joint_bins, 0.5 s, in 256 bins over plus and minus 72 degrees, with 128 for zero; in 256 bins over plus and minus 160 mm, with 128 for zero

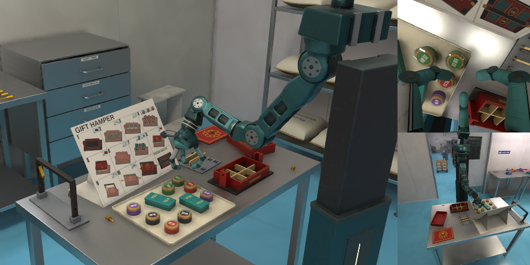R joints -18 27 77 40 -96 105, 497 205 73, 0 0 -100, 16 -99 0, 49, tips 0 -33 138, 29 17 138, -28 16 138. Torso joints 786. Base. Camera -916 1077 936, 77 -50 -40, -53 -84 4

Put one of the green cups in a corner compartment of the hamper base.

123 133 110 127 138 120 86 128 128 128 128 128 128 128 128 128 128 128 128 128
